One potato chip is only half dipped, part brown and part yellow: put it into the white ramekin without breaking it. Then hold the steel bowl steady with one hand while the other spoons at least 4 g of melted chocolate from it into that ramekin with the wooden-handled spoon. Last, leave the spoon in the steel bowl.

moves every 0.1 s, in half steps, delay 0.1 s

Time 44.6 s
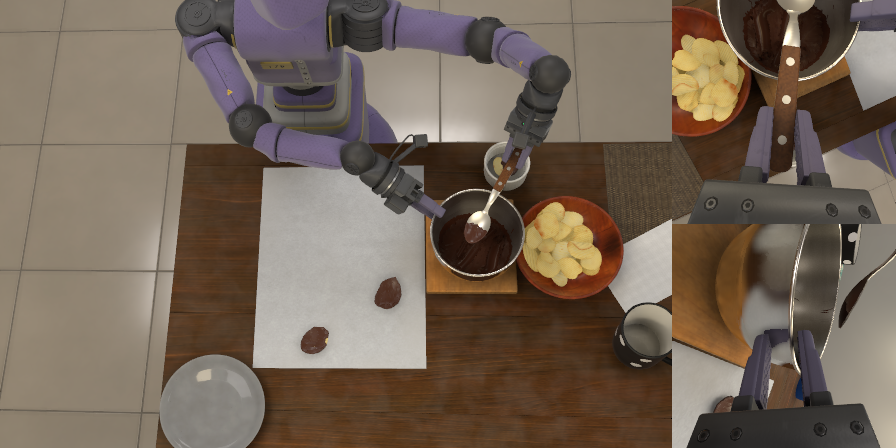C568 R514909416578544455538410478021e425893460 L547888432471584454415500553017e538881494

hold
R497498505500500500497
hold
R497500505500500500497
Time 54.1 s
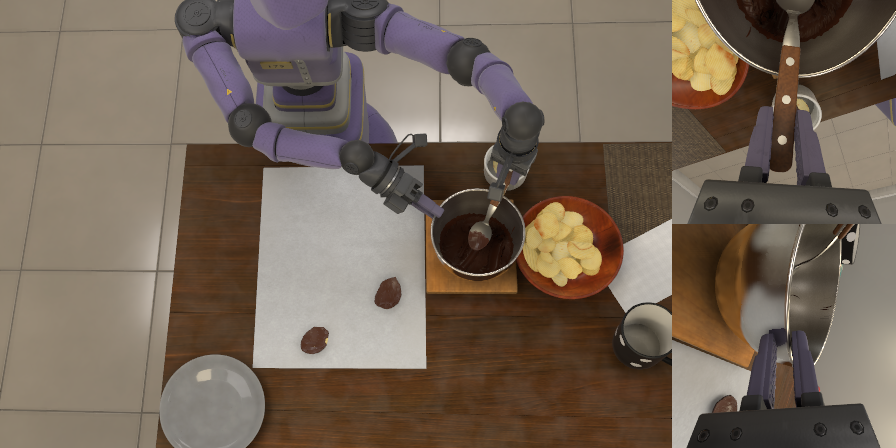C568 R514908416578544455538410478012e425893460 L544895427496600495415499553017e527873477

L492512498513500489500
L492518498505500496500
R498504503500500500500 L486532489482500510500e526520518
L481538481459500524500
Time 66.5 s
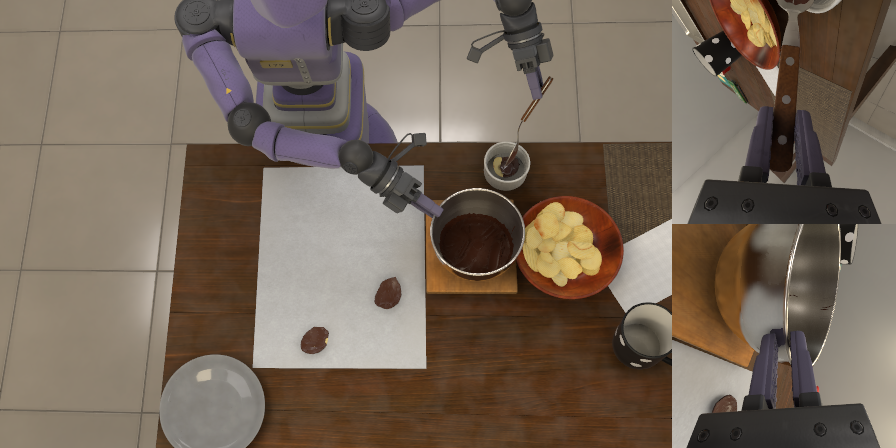C568 R513908416578543455537410479010e425893460 L562893468526568431530562573017e532892544

L507502516495484523500
L511504521495476532500
L514506523495472539500
L513508524495470544500e503502495
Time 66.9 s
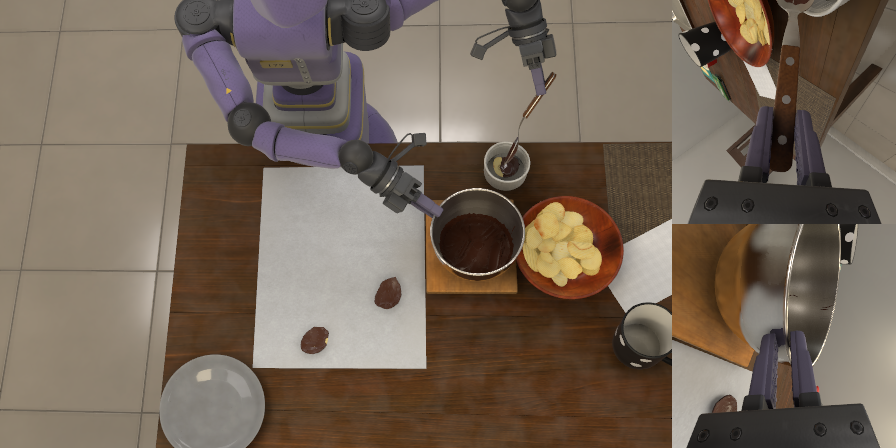C568 R513908416578543455537410479010e425893460 L564893471523570432511567573017e532892544

L511508521495472546500
L507506516498472546500
L502500508501472545500
L495496501502472546500
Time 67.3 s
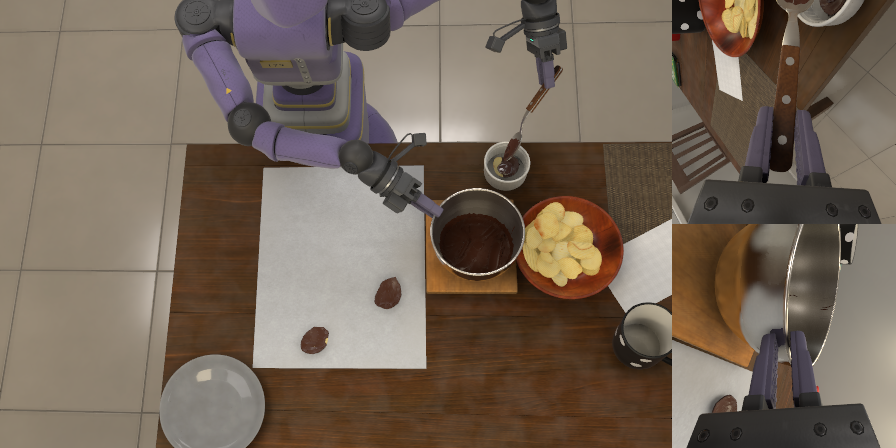C568 R513908416578543455537410479010e425893460 L567895475512574434470566569017e532891544

L486486489505472545500
L475474475507470542500
L462460458511466540500
L452450445513462536500e523470435
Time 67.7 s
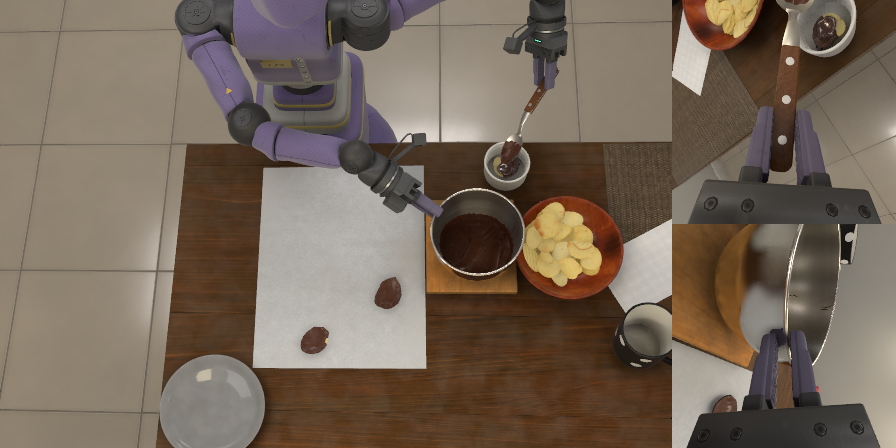C568 R513908416578543455537410479010e425893460 L563891471499580440432543559017e536884536

L443456432512460533500
L437466426510460530500
L435484423507464527500
L434502420503466525500
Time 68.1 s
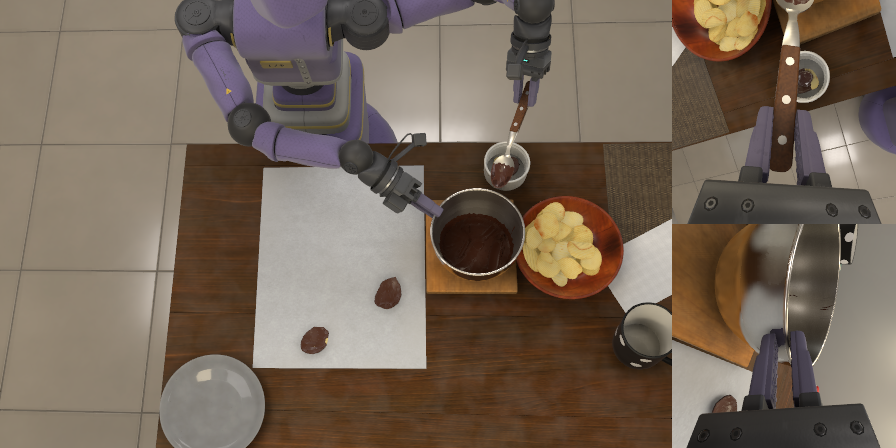C568 R513908416578543455537410479010e425893460 L552883458496584447411521540017e540880523

L434514420506466520500
L440520426511470516500e493538388
Re508502502 L458518446517478510500e484526399
Re505504503 L476510471524488503500e482496430
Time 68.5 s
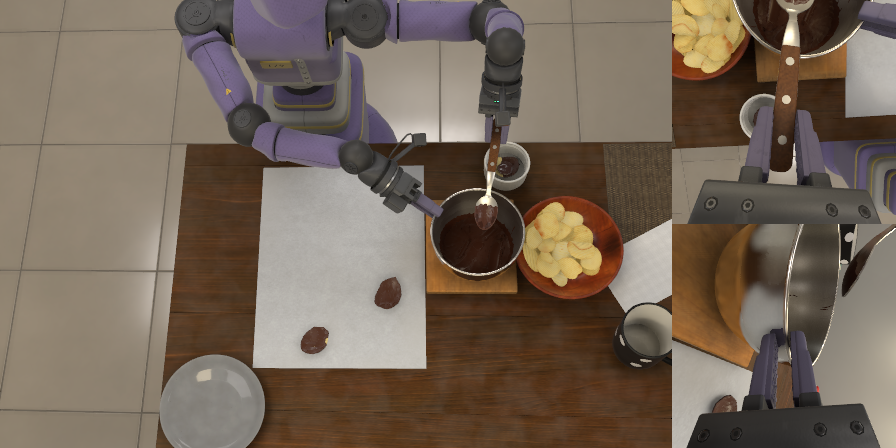C568 R514908416578543455537410479010e425893460 L537887439494588453401502515017e540886497

Re505504503 L484506483527494498500e485472456
Re508502502 L488506488530496497500e485456470
L494506491533498496500e481450474
L499506495533500496500e477450472
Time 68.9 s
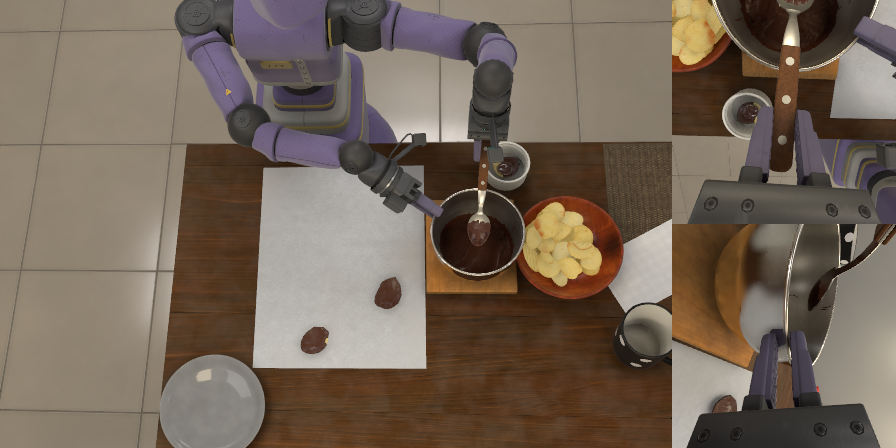C568 R514908416578543455537410479010e425893460 L534889435497596471401500511017e537880491

L498508492535500496500e467444466
L498512487544500494500e448438447
L498512487546500493500e430442431
L497512489538500495500e424462428
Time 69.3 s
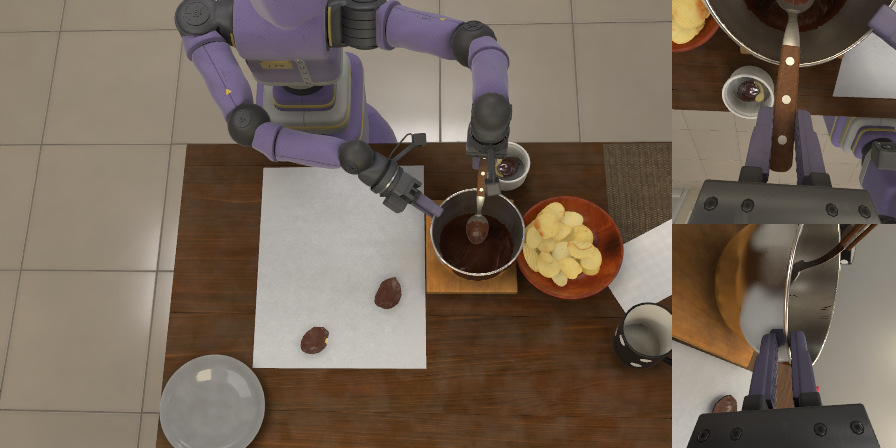C568 R514908416578543455537410479010e425893460 L534891432500600500401499511017e529868482

L499510490524500496500e434486439
L500514493512500496500
L498520499499500497500
L498524503480500502500
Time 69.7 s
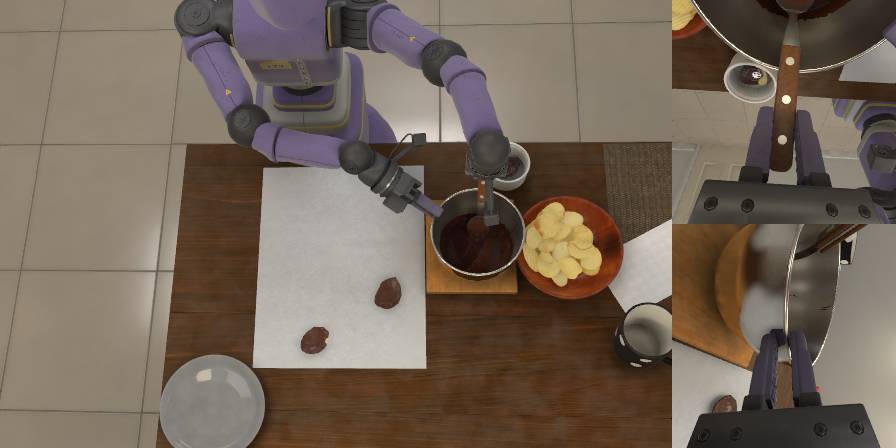C568 R514908416578543455537410479010e425893460 L534894429503598521401500511017e517863471

L498530499464500506500
L495538485454500507500e562536559
L494538480446500507500e561558561
L495520490439500507500e559572576
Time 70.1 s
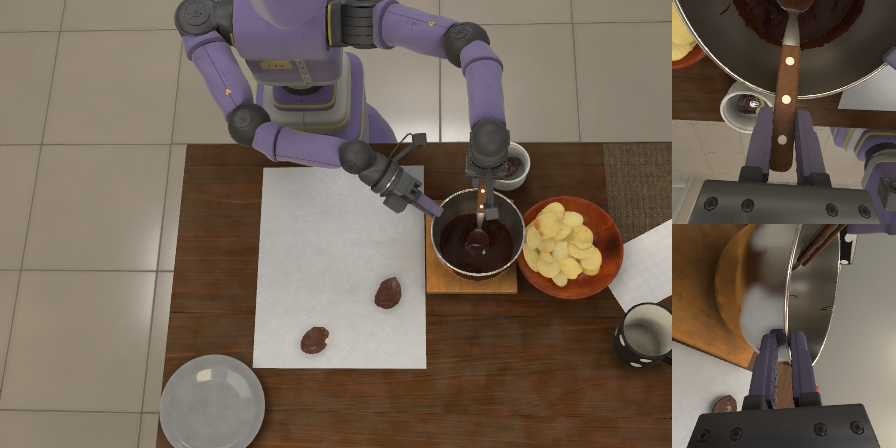C568 R514908416578543455537410479010e425893460 L534901427500600497401501511017e529867483

L499502506427500509500
L500500523408500512500
L501500533407500511500
L501498533425500508500e489602606
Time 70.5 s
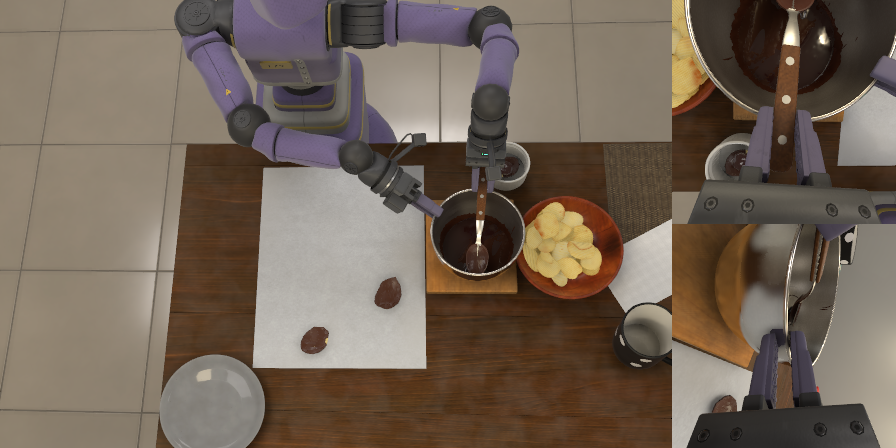C568 R514908416578543455537410479010e425893460 L534904428493576435401500511017e541896513

L499500525452500506500e482562571
L498498518478500501500
L498496511
L500496504
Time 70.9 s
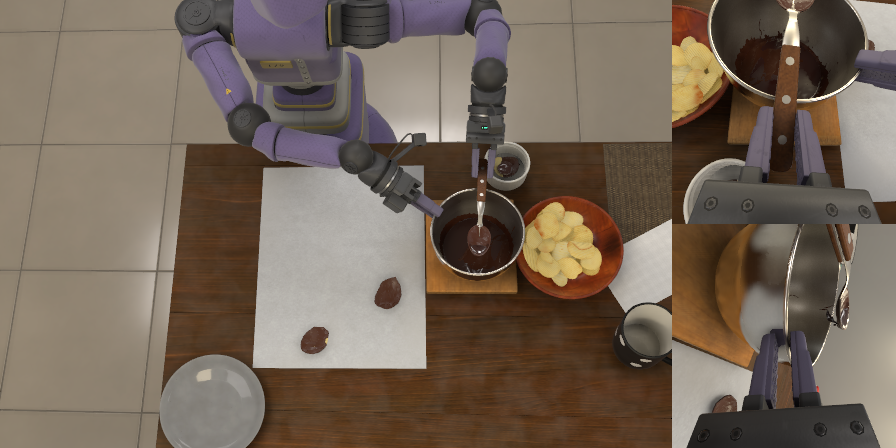C568 R513908416578543455537410479010e425893460 L534904433492552415401500510017e538905523

hold
hold
hold
hold
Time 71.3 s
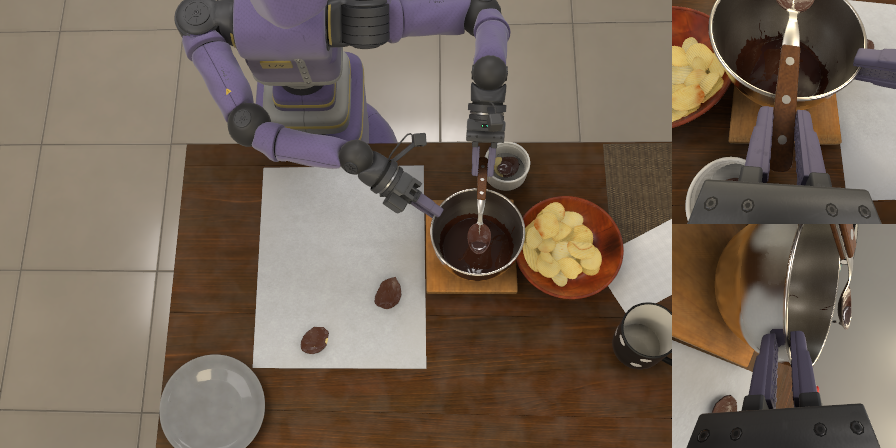C568 R513908416578543455537410479010e425893460 L534903433492553415401501510017e538905523

hold
hold
hold
hold
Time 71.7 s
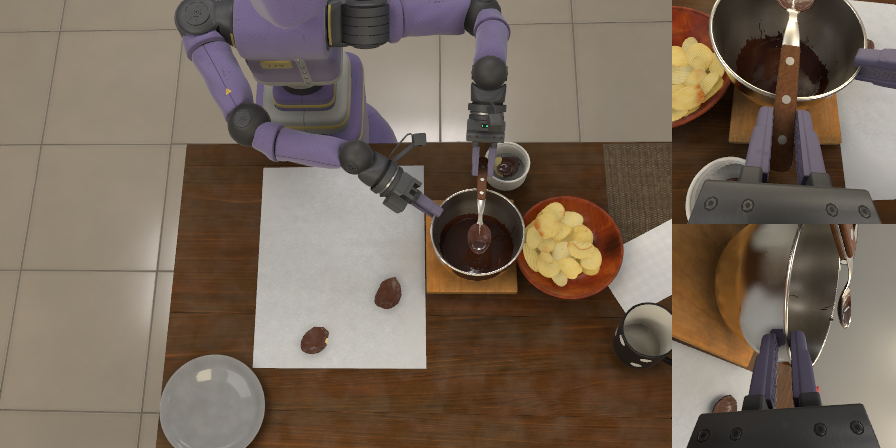C568 R513908416578543455537410479010e425893460 L534903433492553415401501510017e538905523

hold
hold
hold
hold
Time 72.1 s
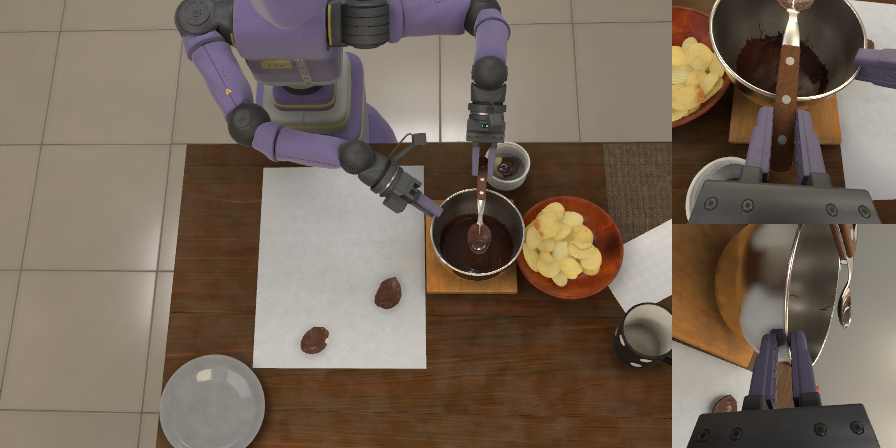C568 R513908416578543455537410479010e425893460 L534903433491553415401501510017e538905523

hold
hold
hold
hold
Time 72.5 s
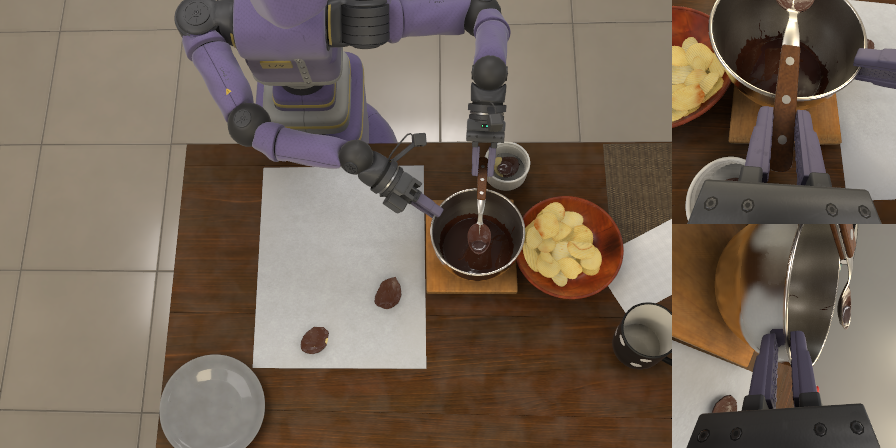C568 R513908416578543455537410479010e425893460 L534903433491553415401501510017e538905523

hold
hold
hold
hold
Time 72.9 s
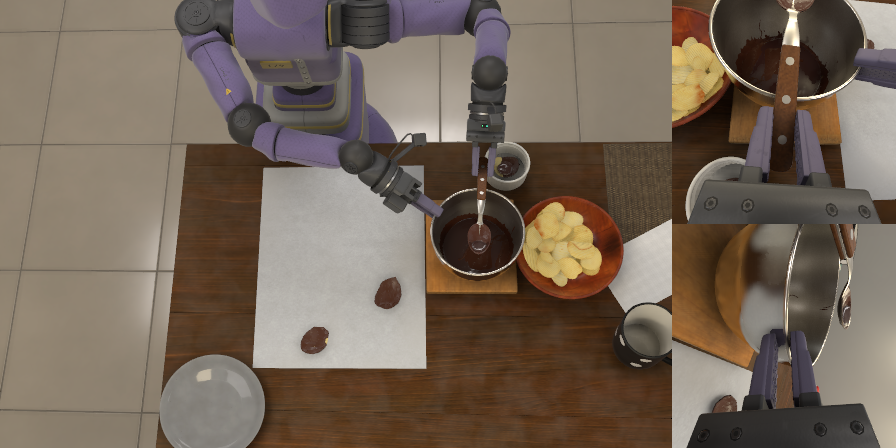C568 R514908416578543455537410479010e425893460 L534903433491553415401501510017e538905523

hold
hold
hold
hold
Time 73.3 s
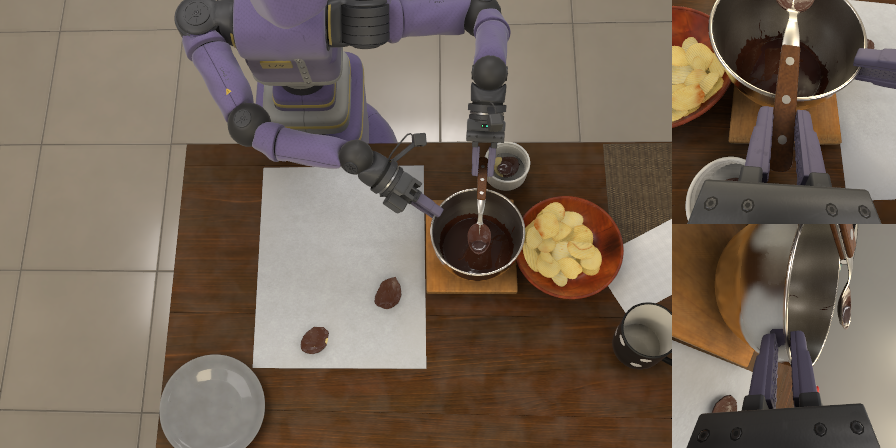C568 R514908416578543455537410479010e425893460 L534903433491553415401501510017e538905523

hold
hold
hold
hold
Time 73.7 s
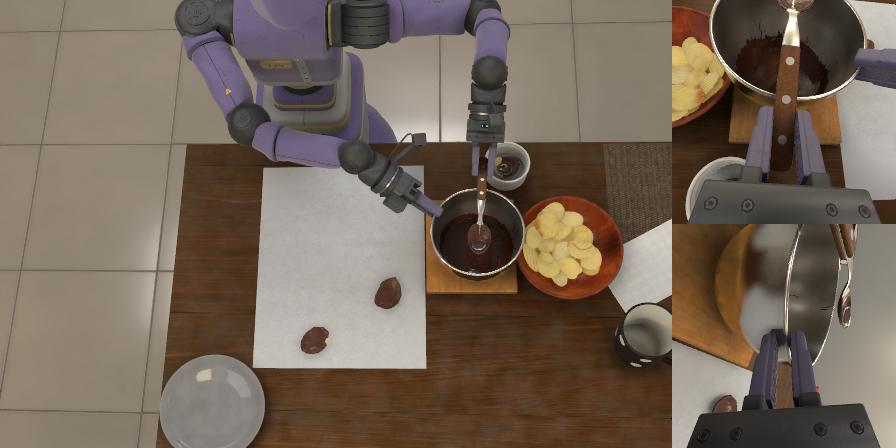C568 R514908416578543455537410479010e425893460 L534903433491553415401501510017e538905523

hold
hold
hold
hold
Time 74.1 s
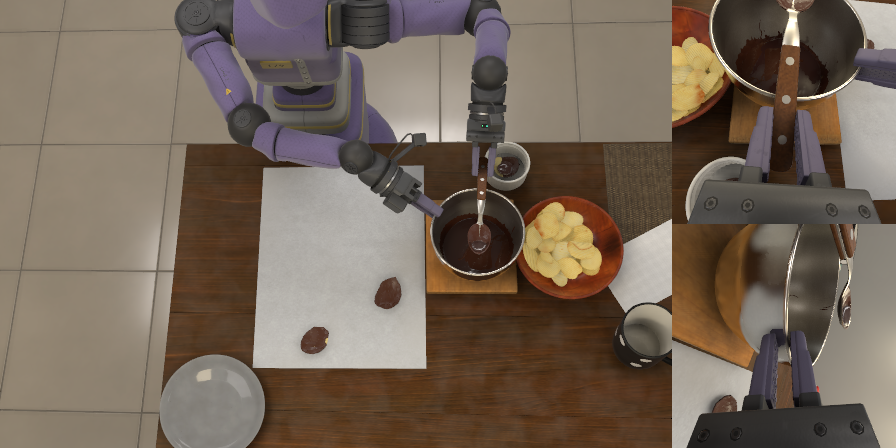C568 R514908416578543455537410479010e425893460 L534903433491553415401501510017e538905523

hold
hold
hold
hold
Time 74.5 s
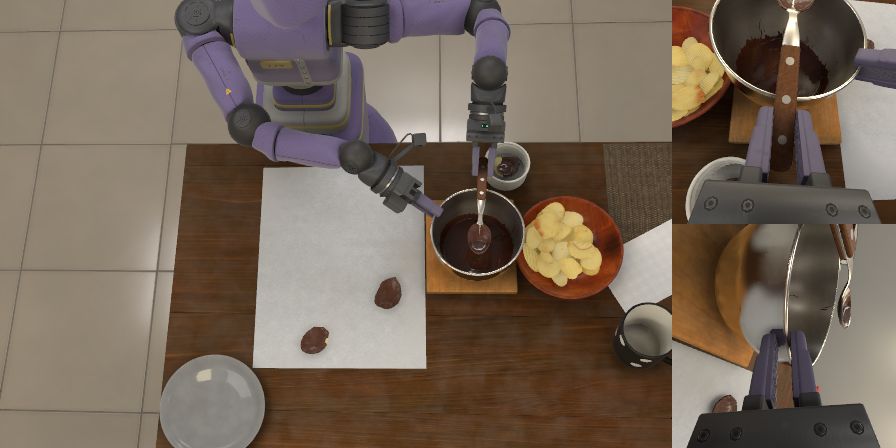C568 R514908416578543455537410479010e425893460 L534903433491553415401501510017e538905523

hold
hold
hold
hold
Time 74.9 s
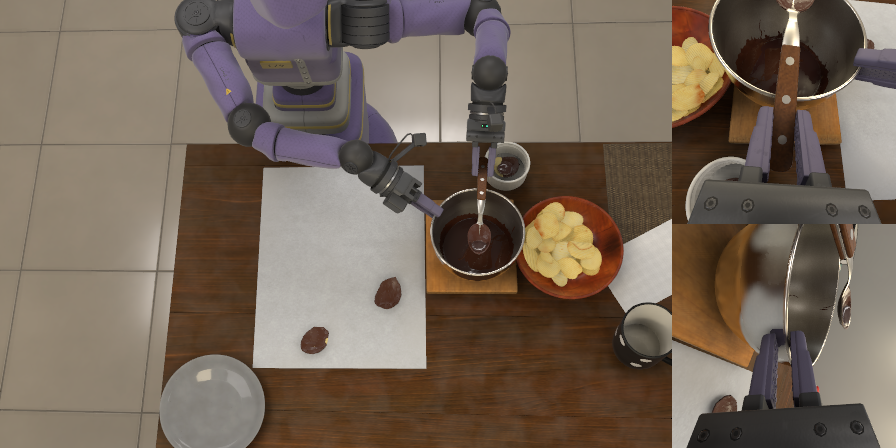C568 R514908416578543455537410479010e425893460 L534903433491553415401501510017e538905523

L506496513499504502500
L515494525502508501500
L530492544503512499500
L544492562503516499500e491518515
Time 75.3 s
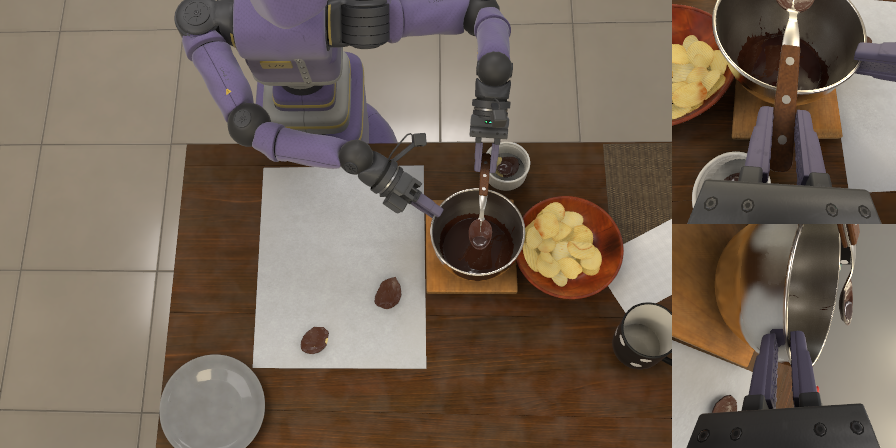C568 R513908416578543455537410479010e425893460 L536903436488553416401500513017e538906524

L553492574503520499500e491518511
L557492579504524498500e495506509
L558498582503524495500
L559506583504524493500
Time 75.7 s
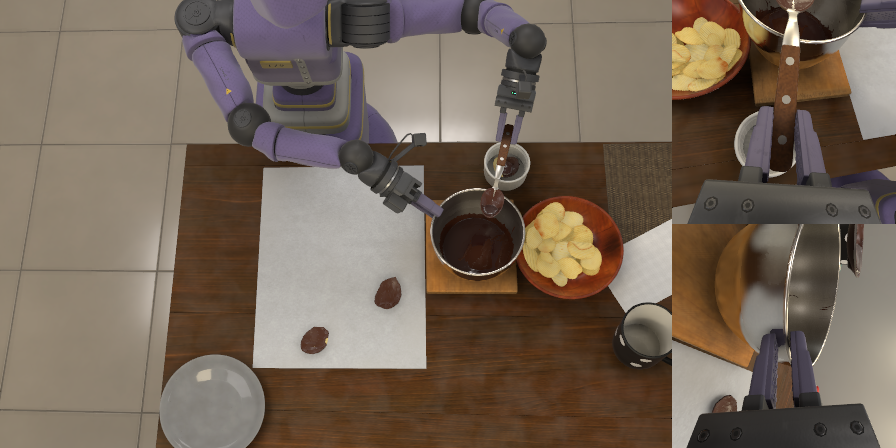C568 R514908416578543455537410479010e425893460 L548901451476555420404500528017e536909528

L559516583505526491500
L559524580504526486500e507466511
L556526574503524476500e506458518
L551522566503522464500e503458518
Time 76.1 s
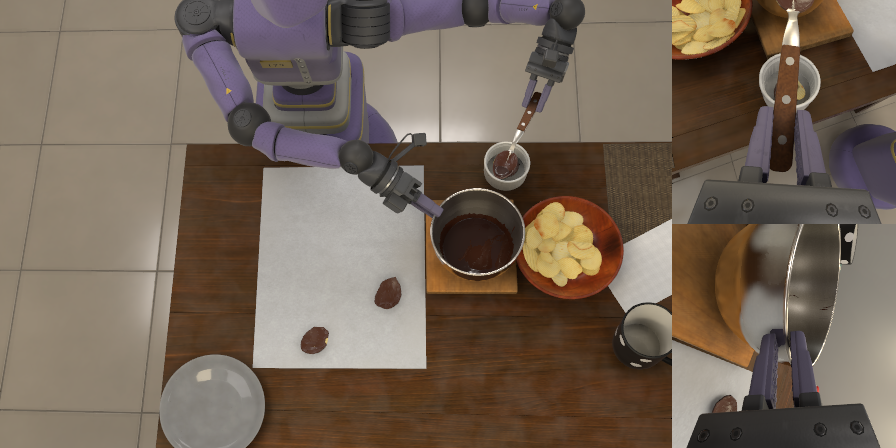C568 R513908416578543455537410479010e425893460 L563905471465559427413508549017e537902531

L533512546504518455500e499470521
L516500524503512448500
L504490505500510446500
L498486496499512448500
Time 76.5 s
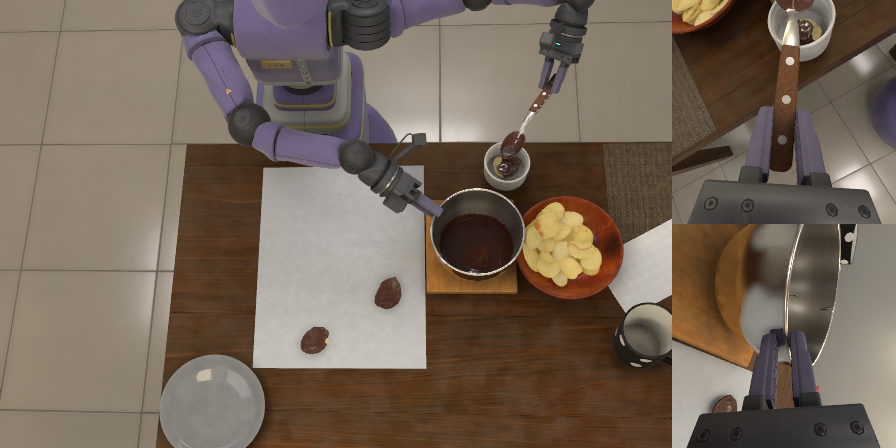C568 R513908416578543455537410479010e425893460 L569907479476570432425531558017e536899535

L494484491499512448500
L492480490501514449500
L490478489501518449500
L489478487500520451500e496510502
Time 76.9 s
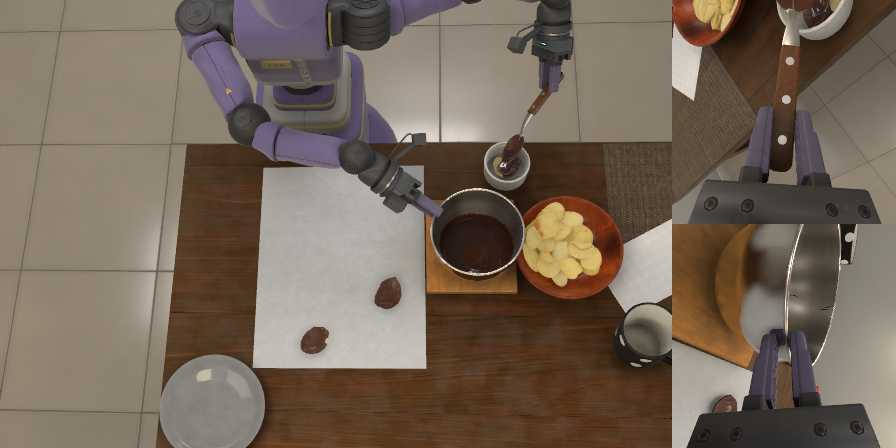C568 R513908416578543455537410479010e425893460 L568904478500575434450557565017e533900540

L488480485501522452500
L486480484504524455500
L484480481504526455500
L485480479504528455500
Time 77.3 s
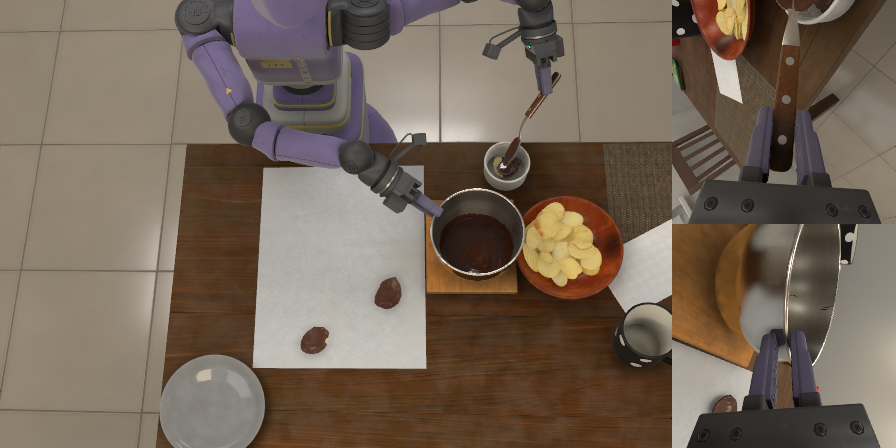C568 R513908416578543455537410479010e425893460 L566900474516573433486568572017e533900541

L484482481505528461500
L484486483505526465500e504498493
L488490488503518476500e505504489
L493494493501512487500e503500495
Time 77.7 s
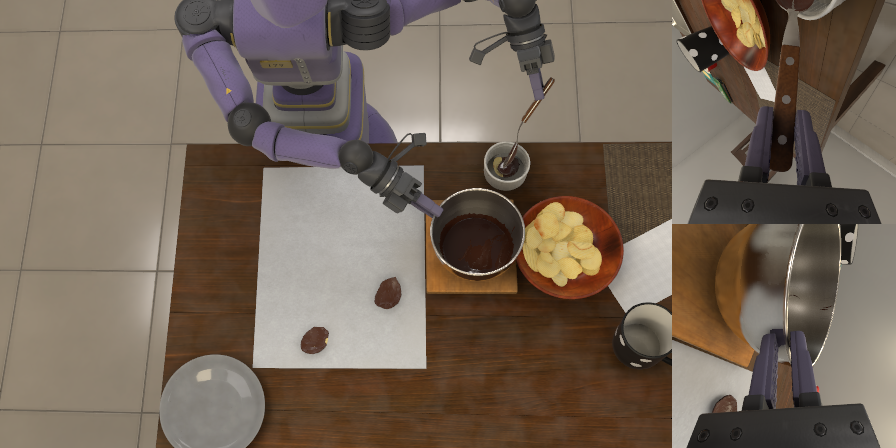C568 R513908416578543455537410479010e425893460 L562896469525569432525564573017e533900540

L495494497501506494500e503498495
L497494501
L499494502
L498496503
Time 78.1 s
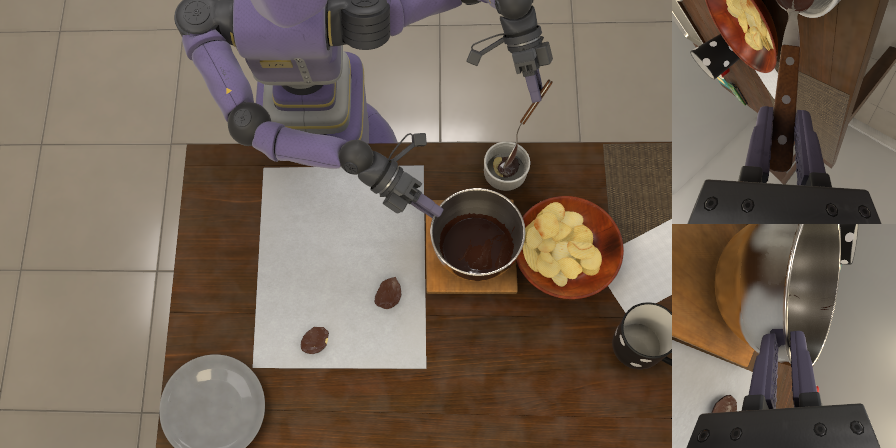C568 R514908416578543455537410479010e425893460 L562895468525568431531562573017e534900539

L499494502
L499494502
L499494502
L499494502
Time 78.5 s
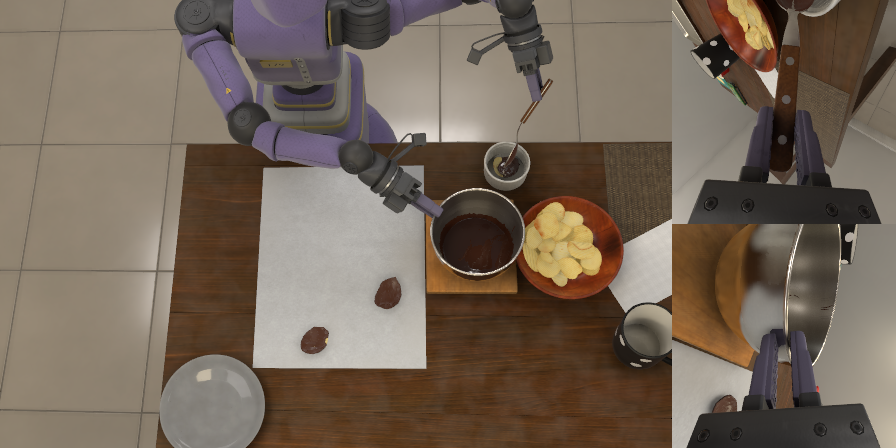C568 R513908416578543455537410479010e425893460 L562894468525568431530562573017e534900539

L497494501
L497494501
L499494502
L499494502
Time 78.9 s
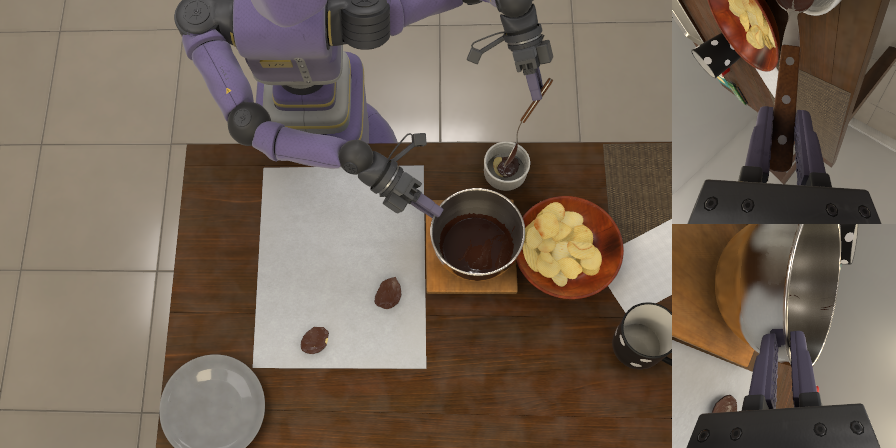C568 R513908416578543455537410479010e425893460 L562893468525568431530562573017e534899538

hold
L498494503
hold
hold
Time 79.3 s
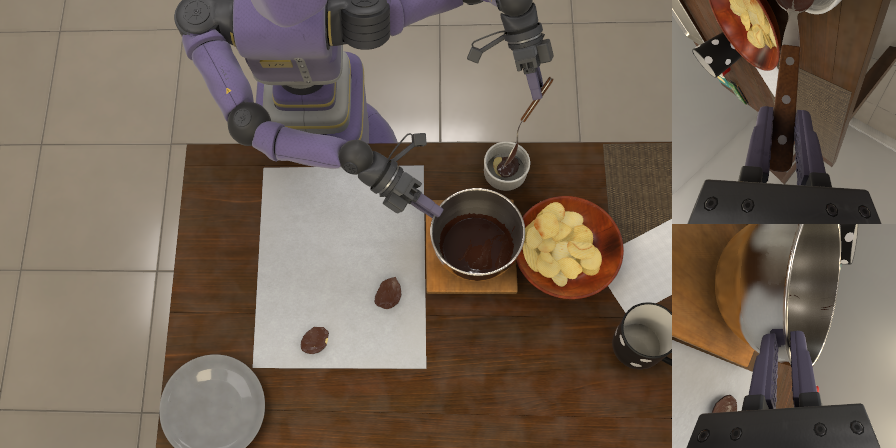C568 R513908416578543455537410479010e425893460 L562892468525568431530562573017e534899538

hold
hold
hold
hold
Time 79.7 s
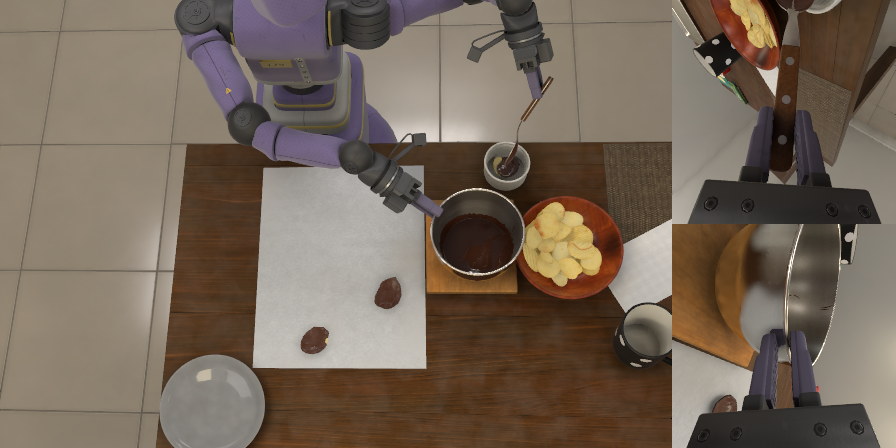C568 R513908416578543455537410479010e425893460 L562892468525568431530562573017e534899538

hold
hold
hold
hold
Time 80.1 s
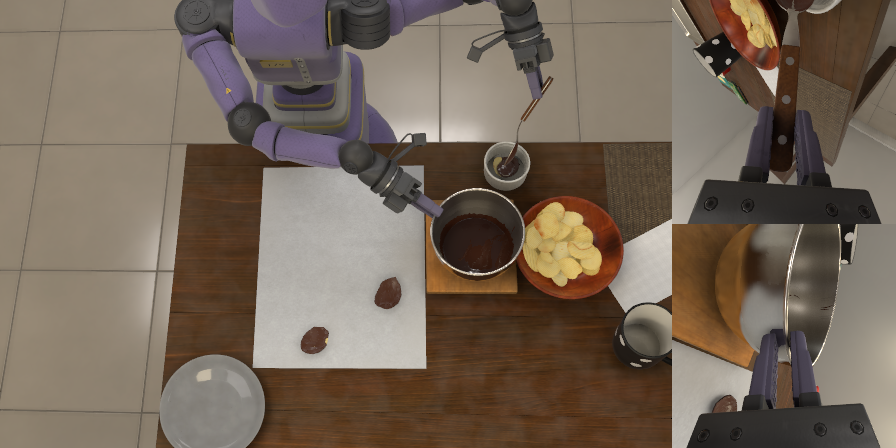C568 R513908416578543455537410479010e425893460 L562892468525568431530562573017e534899538

hold
hold
hold
hold
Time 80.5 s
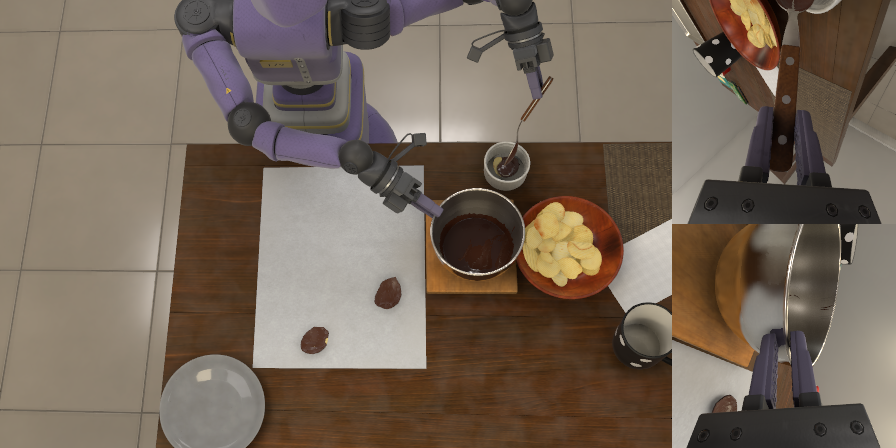C568 R513908416578543455537410479010e425893460 L562892468525568431530562573017e534899538

hold
hold
hold
hold
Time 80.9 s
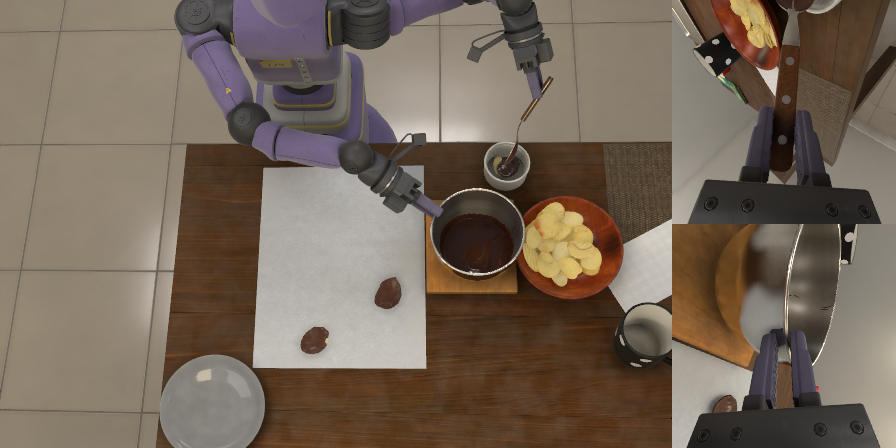C568 R513908416578543455537410479010e425893460 L562892468525568431530562573017e534899538

hold
hold
hold
hold
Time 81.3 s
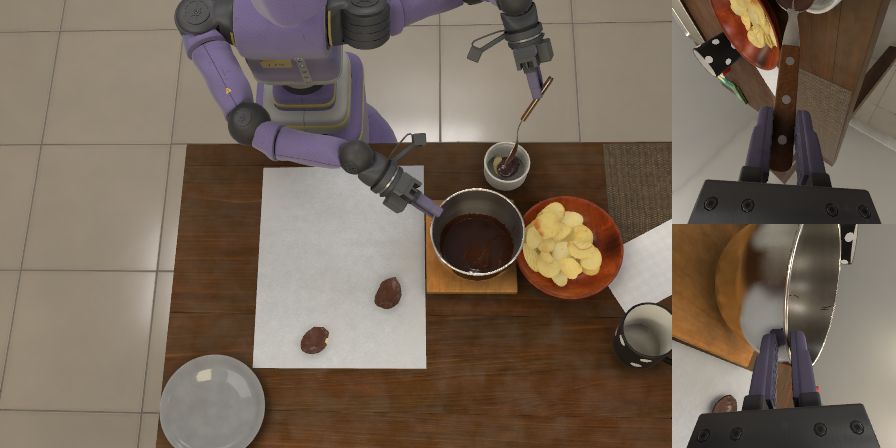C568 R513908416578543455537410479010e425893460 L562892468525568431530562573017e534899538

hold
hold
hold
hold
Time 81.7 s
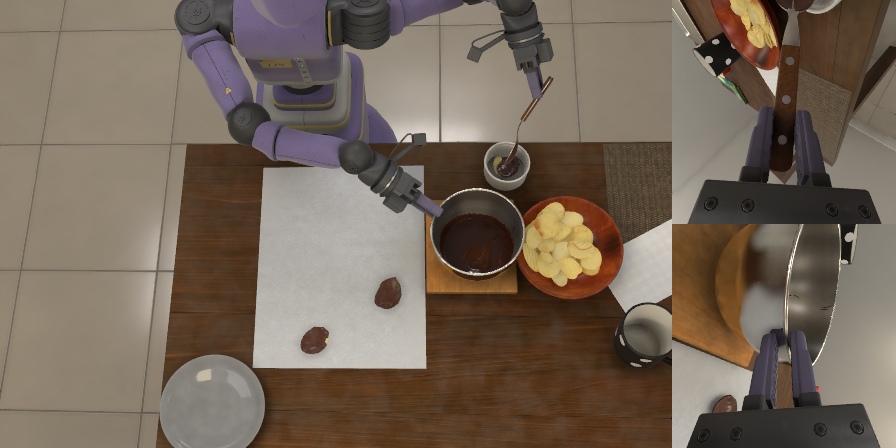C568 R513908416578543455537410479010e425893460 L562892468525568431530562573017e534899538

hold
hold
hold
hold
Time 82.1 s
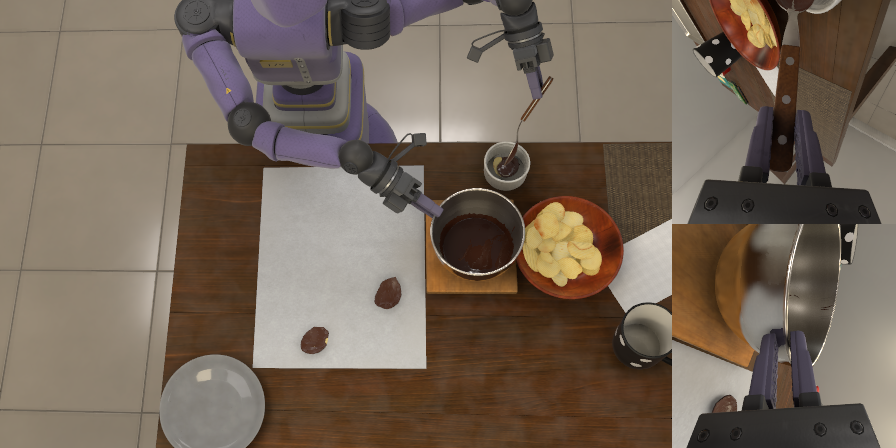C568 R513908416578543455537410479010e425893460 L562892468525568431530562573017e534899538

hold
hold
hold
hold
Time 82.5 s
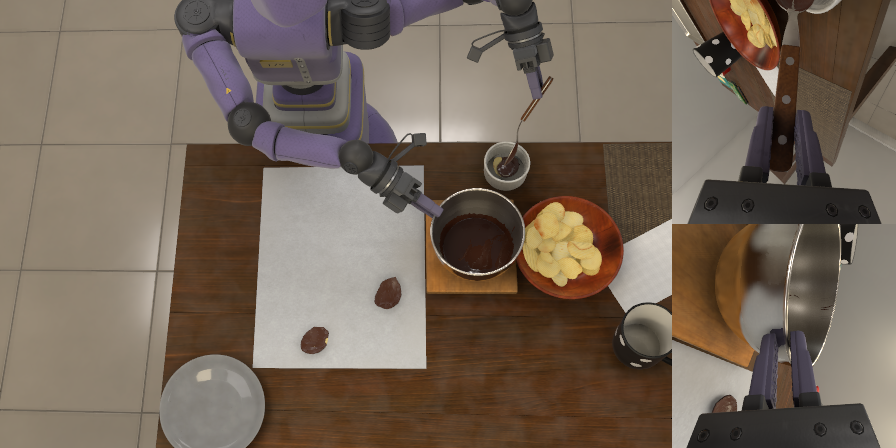C568 R513908416578543455537410479010e425893460 L562892468525568431530562573017e534899538

hold
hold
L500500504498496503500
L502500508496492510500
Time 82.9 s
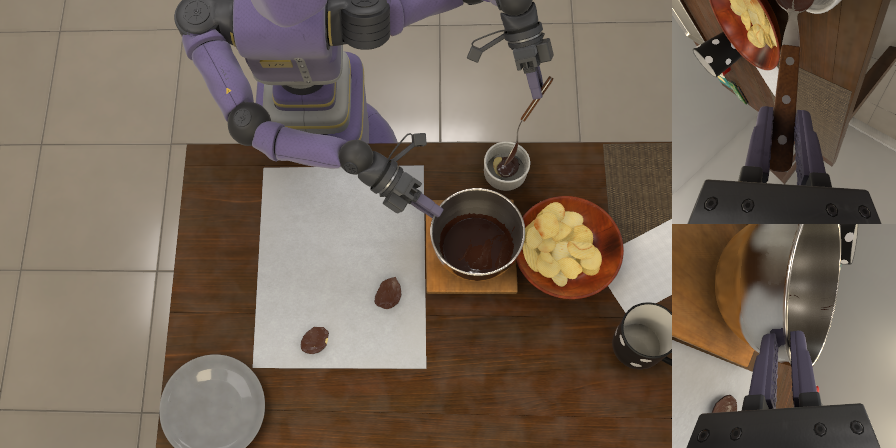C568 R513908416578543455537410479010e425893460 L562892468525568431530562573017e534899538

L508502514497484520500
L512504519496476530500
L513506522494474536500
L513506522494472541500
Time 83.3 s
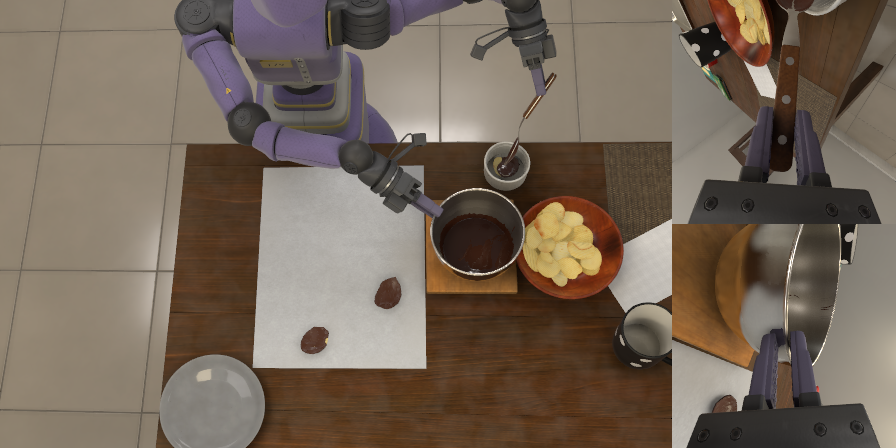C568 R513908416578543455537410479010e425893460 L564893471523570432512567573017e534899539

L511506521496472545500
L508506517498474546500e507494488
L505504510501476545500e509492485
L502500501502476546500e513488475
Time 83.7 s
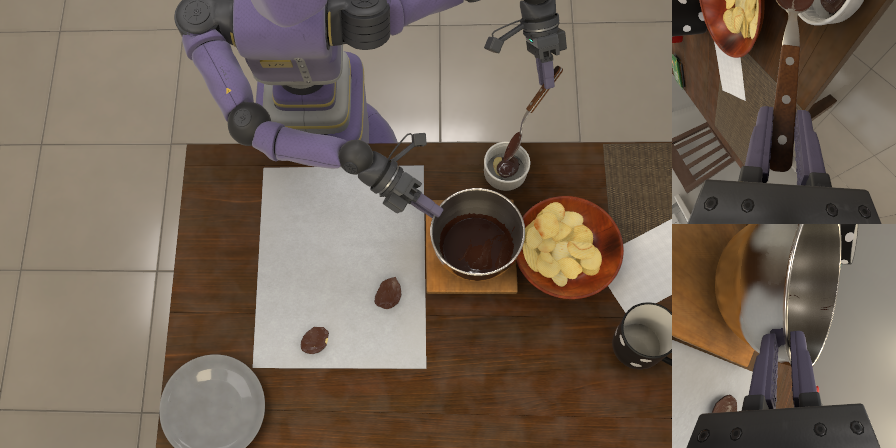C568 R513908416578543455537410479010e425893460 L567895475512574434473567570017e535898538

L492488486505476545500
Re505500503 L483476473509476543500e517462464
Re506502501 L475460457514478539500e519448450
L467450440516478535500
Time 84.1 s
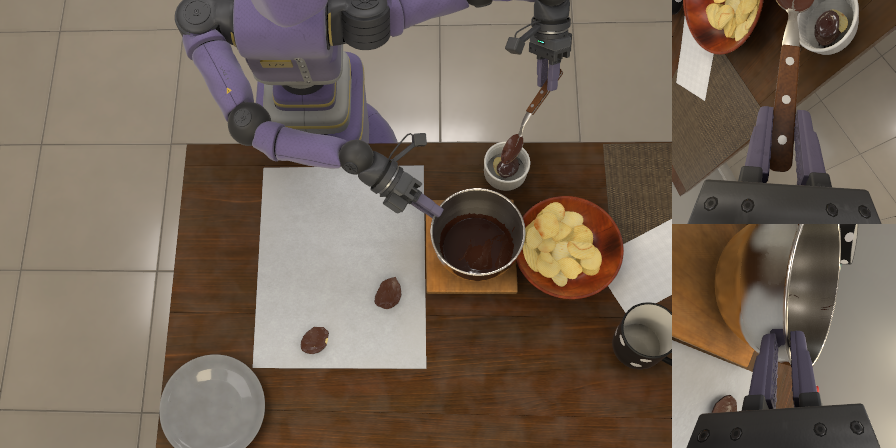C568 R513908416578543455537410479010e425893460 L566893472497579438440548564017e538892532

L459456428516478531500
L455466421516478528500
L453482415512480526500
L452498414511482523500
